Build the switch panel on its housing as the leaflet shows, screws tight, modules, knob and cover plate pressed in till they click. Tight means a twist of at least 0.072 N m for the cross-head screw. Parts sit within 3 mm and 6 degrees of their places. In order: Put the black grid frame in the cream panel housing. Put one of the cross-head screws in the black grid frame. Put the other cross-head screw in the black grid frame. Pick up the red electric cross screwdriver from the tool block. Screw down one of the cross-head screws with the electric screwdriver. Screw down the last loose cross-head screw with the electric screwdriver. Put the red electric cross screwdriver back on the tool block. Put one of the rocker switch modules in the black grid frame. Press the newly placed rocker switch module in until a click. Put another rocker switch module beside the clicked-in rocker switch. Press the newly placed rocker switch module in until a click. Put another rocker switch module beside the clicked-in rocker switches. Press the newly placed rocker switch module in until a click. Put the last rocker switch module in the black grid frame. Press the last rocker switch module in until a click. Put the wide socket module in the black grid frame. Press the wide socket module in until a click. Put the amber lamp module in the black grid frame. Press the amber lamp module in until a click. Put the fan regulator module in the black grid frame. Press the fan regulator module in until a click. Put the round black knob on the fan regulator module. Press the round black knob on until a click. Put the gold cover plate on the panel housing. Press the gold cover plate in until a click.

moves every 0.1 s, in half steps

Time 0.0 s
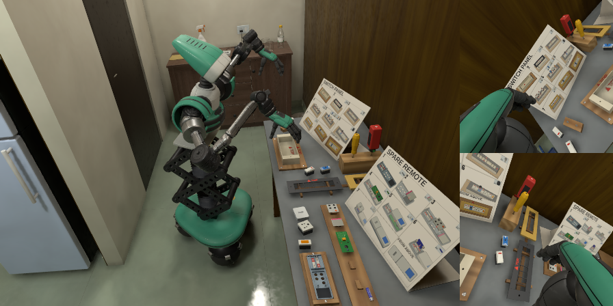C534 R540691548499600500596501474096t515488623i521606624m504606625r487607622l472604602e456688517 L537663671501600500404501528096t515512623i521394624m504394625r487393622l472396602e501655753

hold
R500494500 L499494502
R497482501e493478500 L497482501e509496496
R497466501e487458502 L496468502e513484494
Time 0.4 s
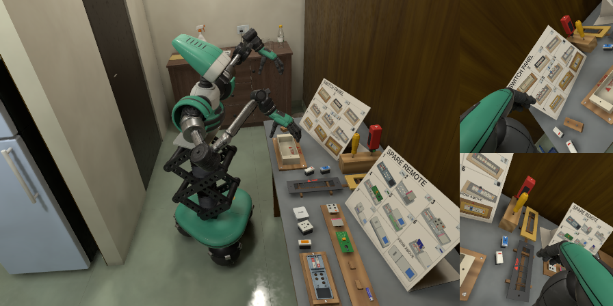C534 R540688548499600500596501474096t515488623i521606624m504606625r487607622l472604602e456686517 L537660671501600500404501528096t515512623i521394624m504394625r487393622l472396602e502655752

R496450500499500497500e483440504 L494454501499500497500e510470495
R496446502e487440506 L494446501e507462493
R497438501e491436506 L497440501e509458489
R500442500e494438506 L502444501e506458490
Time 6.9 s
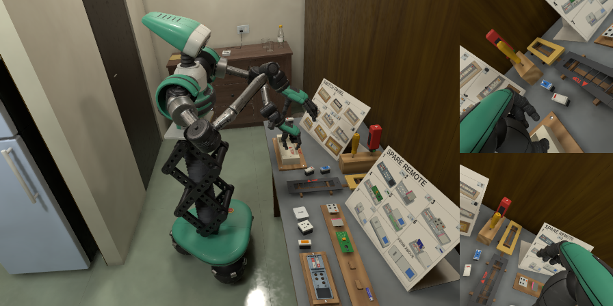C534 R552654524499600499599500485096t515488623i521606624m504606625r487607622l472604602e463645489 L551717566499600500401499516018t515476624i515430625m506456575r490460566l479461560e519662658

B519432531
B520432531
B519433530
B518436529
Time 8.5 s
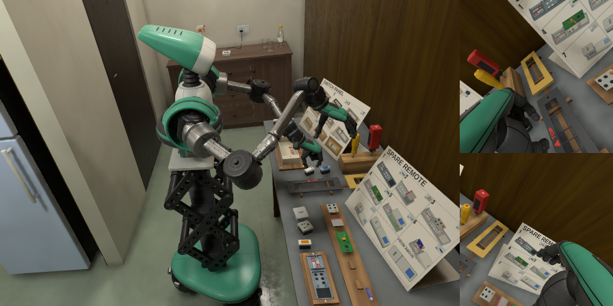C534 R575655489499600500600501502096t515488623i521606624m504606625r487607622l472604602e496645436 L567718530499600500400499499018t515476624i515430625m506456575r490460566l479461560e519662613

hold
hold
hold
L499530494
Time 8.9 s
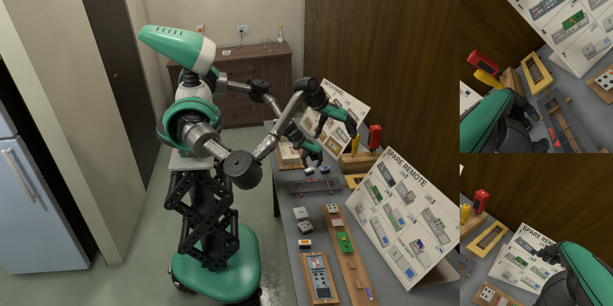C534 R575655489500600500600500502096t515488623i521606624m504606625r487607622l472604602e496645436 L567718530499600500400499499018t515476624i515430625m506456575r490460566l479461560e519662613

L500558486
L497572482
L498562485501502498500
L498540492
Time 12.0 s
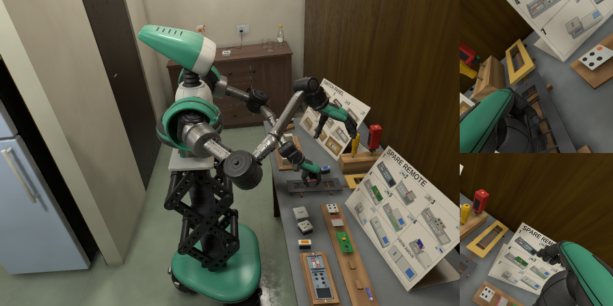C534 R575655489499600500600501502096t515488623i521606624m504606625r487607622l472604602e496645436 L567742526500600499400500499009t515470624i516436625m506456566r490460558l479460553e516672606

L502480501m500500497r500499498l500499498
L500472500
L500466500
L500470500m500499499r499498499l500499499
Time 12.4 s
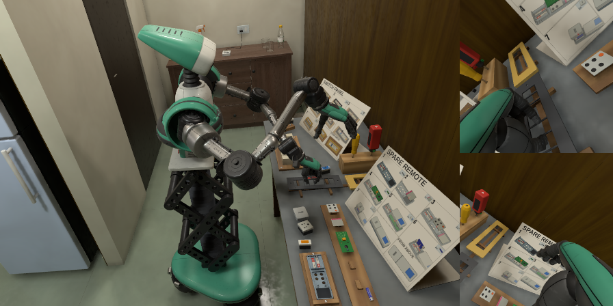C534 R575655489499600500600501502096t515488623i521606624m504606625r487607622l472604602e496645436 L567737526500600499400500499009t515470624i516436625m506456563r491459557l479459551e516670607

hold
hold
hold
L499476506500504500500
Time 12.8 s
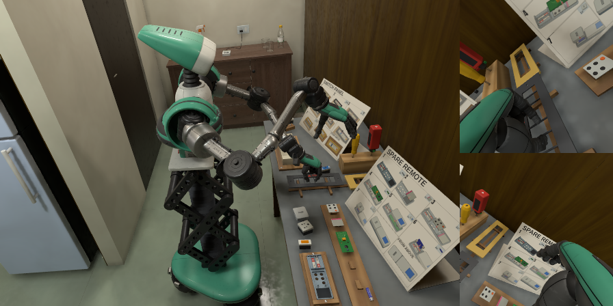C534 R575655489499600500600501502096t515488623i521606624m504606625r487607622l472604602e496645436 L567735526500600500400500499009t515470624i516436625m506455563r490457556l478458551e517670608

L495456516500510500500
L492460540500522500500e505472564
L486482564500536500500e495474591
L484494579500544500500t503481494e485476608
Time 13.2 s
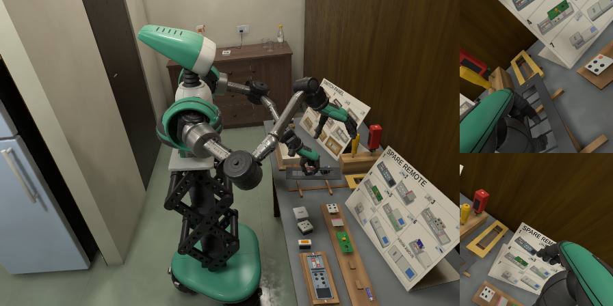C534 R575655489499600500600501502096t515488623i521606624m504606625r487607622l472604602e495645436 L565728534501600500401501513009t515470624i516436625m506455563r490457556l478458551e517665620

L482496583500546500500e475476609
L482496583500546500500e469474603
L481496580499546502500e462470596
L481498580499546502500e460466588
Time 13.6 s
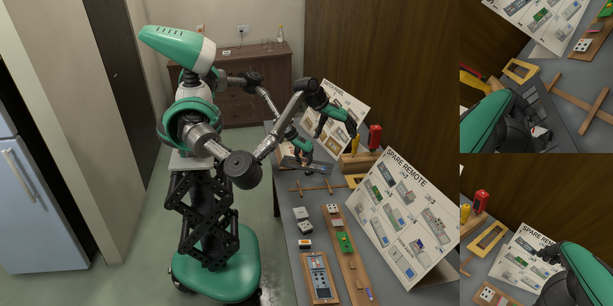C534 R575655489499600500600501502096t515488623i521606624m504606625r487607622l472604602e496645436 L562727550502600500410502544009t515470624i516436625m506455563r490457556l478458551e511660641

L483498581499548502500
L483498581499548502500
L483494581500546500500
L482496583500546500500
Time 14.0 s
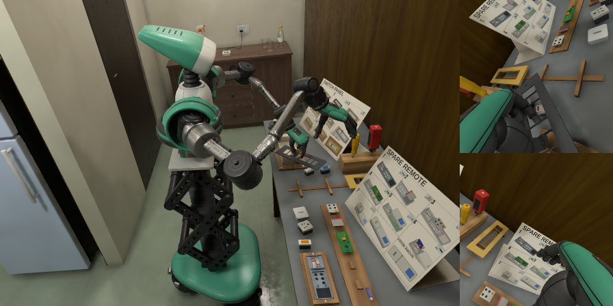C534 R575655489499600500600501502096t515488623i521606624m504606625r487607622l472604602e496645436 L558727567502600499430502571009t515470624i516436625m506455563r490457556l478458551e502652656

L483496581499546502500
L484496582499546502500
L484498582500546500500
L484498582500548500500
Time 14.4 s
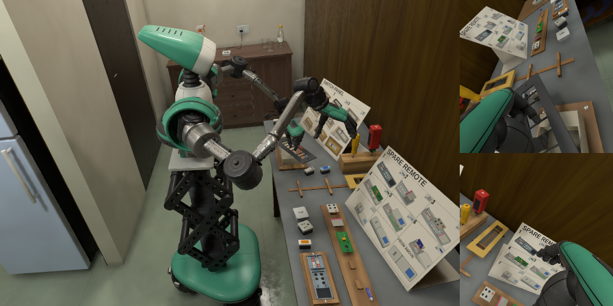C534 R575655489499600500600501502096t515488623i521606624m504606625r487607622l472604602e496645436 L555726584503600499456502590009t515470624i516436625m506455563r490457556l478458551e492647665

L484498579501548503500
L483496577499546502500
L485498570499542502500
L488512554499532502500
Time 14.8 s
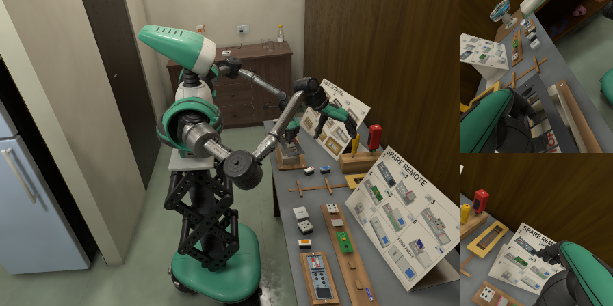C534 R575655489499600500600501502096t515488623i521606624m504606625r487607622l472604602e496645436 L552726599503600498487502599009t515470624i516436625m506455563r490457556l478458551e486649669

L493522534501520503500e501504498
L496520514e508500495
hold
hold
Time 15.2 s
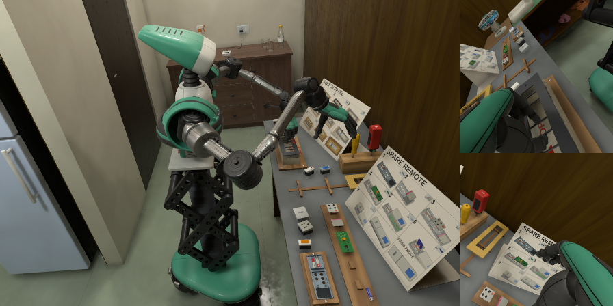C534 R575655489499600500600501502096t515488623i521606624m504606625r487607622l472604602e496645436 L551729603502600498496502600009t515470624i516436625m506455563r490457556l478458551e486649669

hold
L502498504501504498500
L505500508501506498500
L504506505
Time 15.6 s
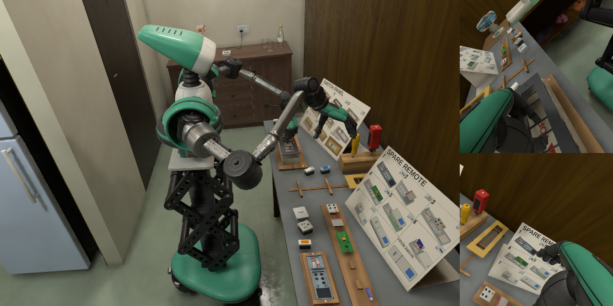C534 R575655489499600500600501502096t515488623i521606624m504606625r487607622l472604602e495645436 L552729604502600499498501600009t515470624i516436625m506455563r490457556l478458551e486649669

L502512501
L500514500
L500514500
L500514500
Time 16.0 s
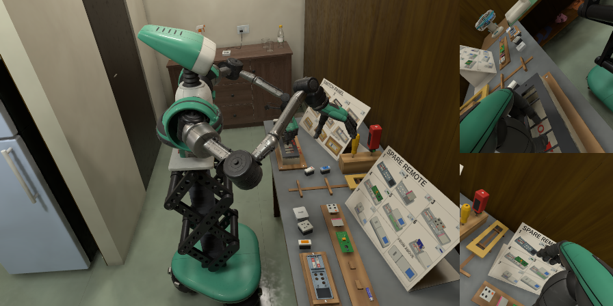C534 R575655489499600500600501502096t515488623i521606624m504606625r487607622l472604602e495645436 L552732604502600499498502600009t515470624i516436625m506455563r490457556l478458551e487650668

L500512500
L499510502
L500508500
hold
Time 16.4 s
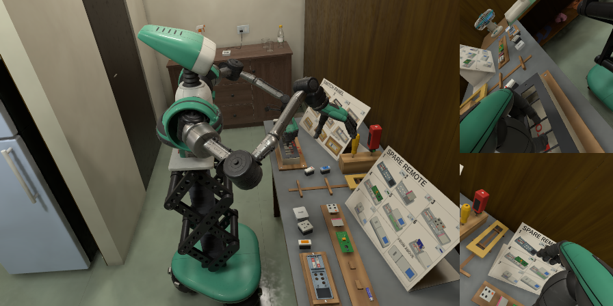C534 R575655489500600500600501502096t515488623i521606624m504606625r487607622l472604602e495645436 L552735604502600499498501600009t515470624i516436625m506455563r490457556l478458551e488651667

hold
hold
L499502502
L499506502
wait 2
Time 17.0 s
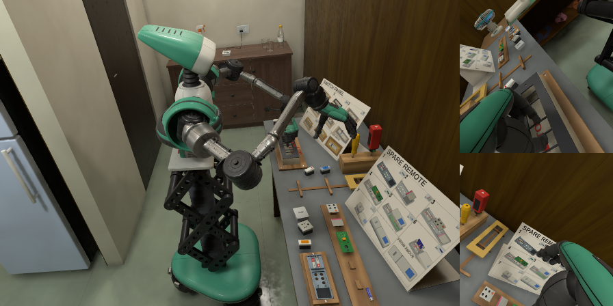C534 R575655489500600500600500502096t515488623i521606624m504606625r487607622l472604602e495645436 L552735604502600498498502600010t515470624i516436625m506455563r490457556l478458551e488652667

hold
L500502500t501491498i501509498
Lt500501500i500501500
L497500501i500499500
Lt500501500i500499500
Lt500502500i500498500
Lt500503500i500498500
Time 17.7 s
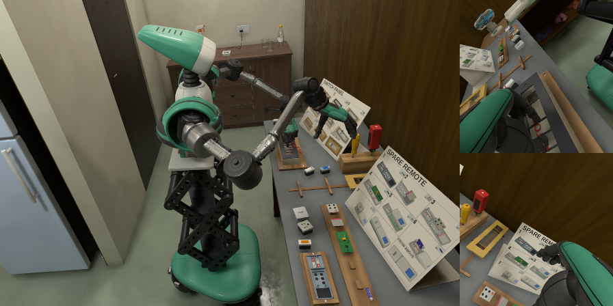C534 R575655489499600500600501502096t515488623i521606624m504606625r487607622l472604602e495645436 L552735604502600499498502600013t515472624i515433626m506455563r490457556l478458551e487652667

L500500500t500503500i500497500
Lm500501502r500501502l500501501
Lt500502500m500501506r500501504l500502504
L500494500l500501503
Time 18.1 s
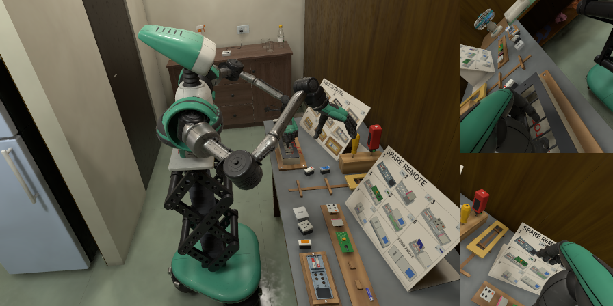C534 R575655489499600500600501502096t515488623i521606624m504606625r487607622l472604602e496645436 L552735604502600499498502600017t515475624i515431626m506456565r490458558l478459552e488652667

L500486500m500500506
L500476500m500500502r500500502l501500502
L500468500m500500502
L500462500m500500502r500500502
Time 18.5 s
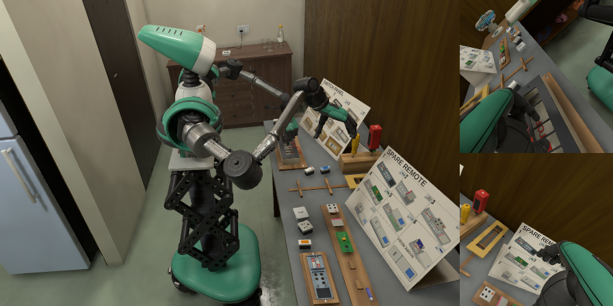C534 R575655489499600500600501502096t515488623i521606624m504606625r487607622l472604602e496645436 L552731605502600499498501600018t515476624i515430626m507456570r490459561l478460555e486650668

L501460498m500501503r500500502l500500502
L500474500m500500502r500500502
L500490500m500500502r500500502l500500502
Lr500500502
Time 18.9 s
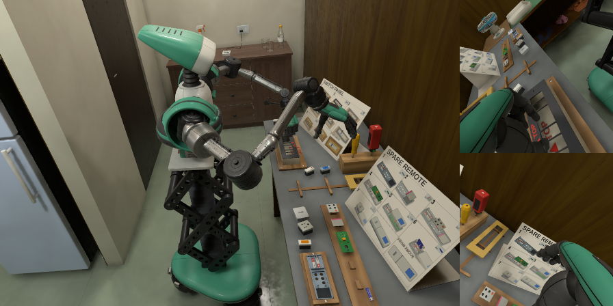C534 R575655489499600500600501502096t515488623i521606624m504606625r487607622l472604602e495645436 L552725605502600499498501600018t515476624i515430626m507457573r490459564l478460558e485648669

Ll500500501
Lr500501501
Lt500504501i499495501r500501501
Lt500515502i499483501l501501501
Lt500527501i500472500
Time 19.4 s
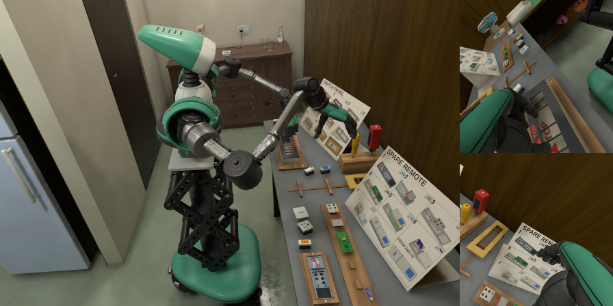C534 R575655489499600500600501502096t515488623i521606624m504606625r487607622l472604602e495645436 L552725604502600499498501600034t515486626i514418627m507457574r490460565l478461559e486649669

Lt500529498i500473497r500500501
Lt500521496i501482496
Lt500510497
hold
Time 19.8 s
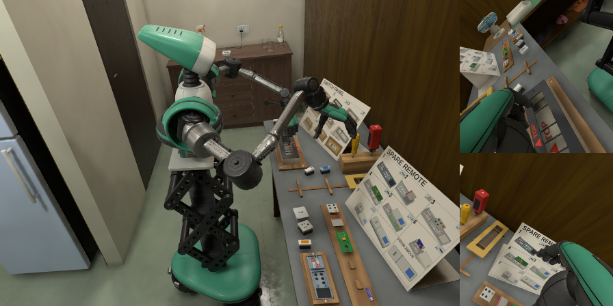C534 R575655489499600500600501502096t515488623i521606624m504606625r487607622l472604602e495645436 L552725604502600499498501600069t515511623i515398625m507457574r490460566l479461559e486649669

Li500496499
L504496500t500492502i500503501
L528486501500496500500t500486502i500509501
L554474503502492501500t501485499i500512501e532492482
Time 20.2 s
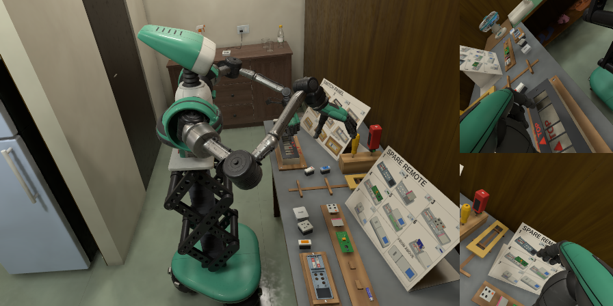C534 R575655489500600500600500502096t515488623i521606624m504606625r487607622l472604602e496645436 L555724605502600499496502600056t515501625i515404626m507457574r490460566l479461559e487649669

L580462505502486501500t500489494i500511496e545488474
L591458505502484501500t500490488i500510490e552490466
L582460504501486503500t500489485i500511483
L562470503502490501500t501489488i501510486
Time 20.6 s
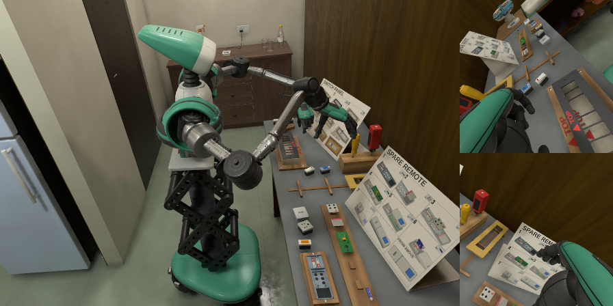C534 R575655489500600500600501502096t515488623i521606624m504606625r487607622l472604602e496645436 L572716605500600499487501599032t516486610i516421612m507457574r490460566l479461559e496647662

L535482501502494501500t501487494i501510493
Lt501490498i501510499
Lt501489499i501512500
Lt501494500i501505500
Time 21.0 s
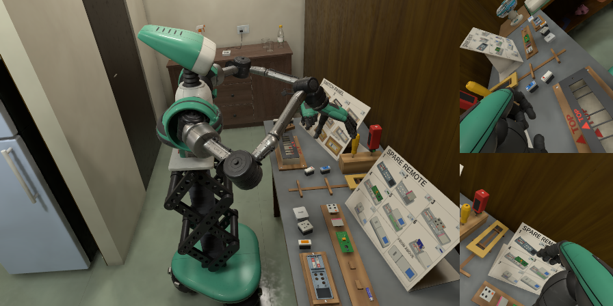C534 R575655489500600500600501502096t515488623i521606624m504606625r487607622l472604602e496645436 L575714605500600500485500599012t517472607i517434608m507457574r490460566l479461559e499646660

Lt501496500i501505500 B500500501
Lt500503500 B503506509
Lt500501500 B508519525
Lt500499500 B513533543
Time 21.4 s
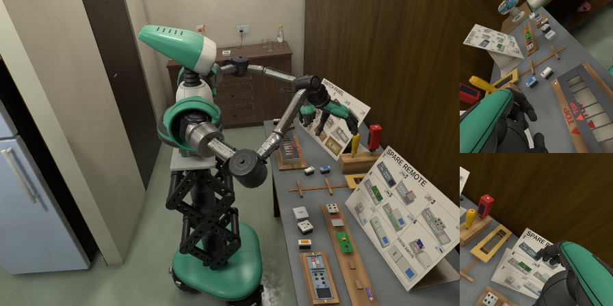C534 R579655497500600501600500507096t515488623i521606624m504606625r487607622l472604602e500645441 L573713614500600501480499598010t517472607i518437608m507457574r490460566l479461559e497646665

Lt500499499i500503499r500500499 B517542557
Lt500498500i500500499r500500499 B518546562
Lt500499500i500499500r500501500 B517545560
Lr500500501 B514537549
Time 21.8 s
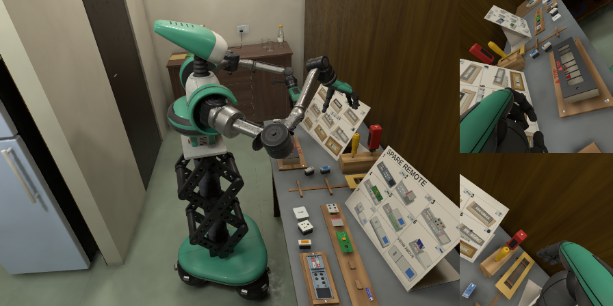C534 R593655543499600499597501524096t515488623i521606624m504606625r487607622l472604602e524645470 L568715657500600499464500593007t517469607i518437608m507457574r490460566l479461559e483646690

L494492491501500498500 B510524533
hold
hold
hold
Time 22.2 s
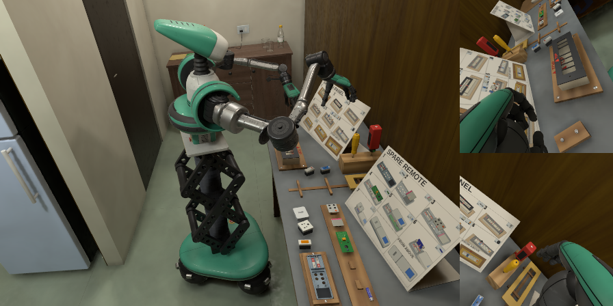C534 R594655551500600499596501527096t515488623i521606624m504606625r487607622l472604602e531645480 L564714664500600500461500592007t517469607i518437608m507457574r490460567l479461559e477647698

L500498496
hold
hold
hold
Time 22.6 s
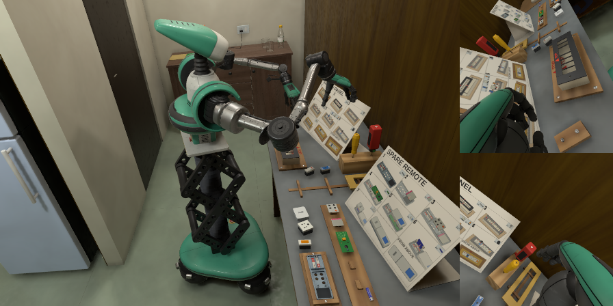C534 R594655552500600499596501527096t515488623i521606624m504606625r487607622l472604602e531645480 L565715665500600500461500592007t517469607i518437608m507457574r490460567l479461559e477646698

hold
L500526496
L503558499
L503586502
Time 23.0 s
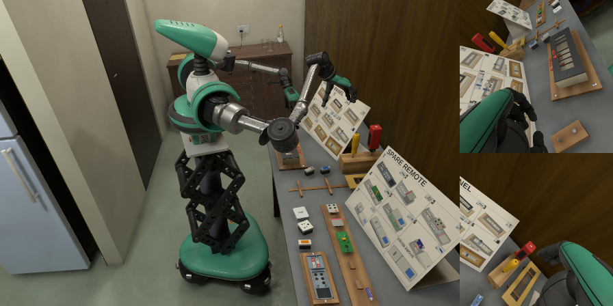C534 R594655551500600500596500527096t515488623i521606624m504606625r487607622l472604602e530645480 L565722664500600500461500592007t517469607i518437608m507457574r490460567l479461559e478649697

L504592505
L502586501e520534479
L502566501
L500534500
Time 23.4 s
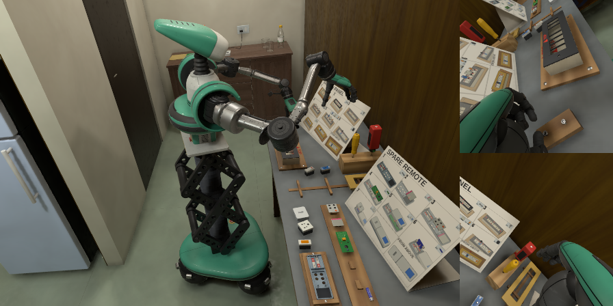C534 R594655551500600499596500527096t515488623i521606624m504606625r487607622l472604602e530645480 L566738664500600500460500592007t517469607i518437608m507457574r490460567l479461559e482656693

L500512500
L500500500
hold
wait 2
L499498502
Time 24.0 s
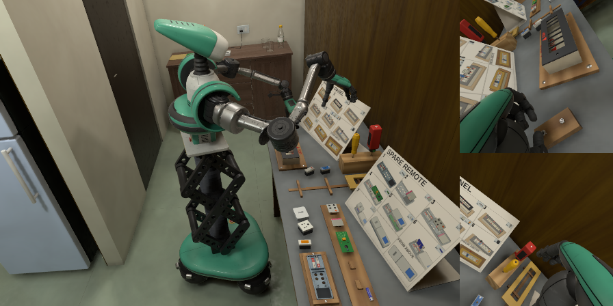C534 R594655551500600499596501527096t515488623i521606624m504606625r487607622l472604602e530645480 L566739664500600500460500592007t517469607i518437608m507457574r490460567l479461559e483657692

hold
hold
L500498500
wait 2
L501510503502500501500
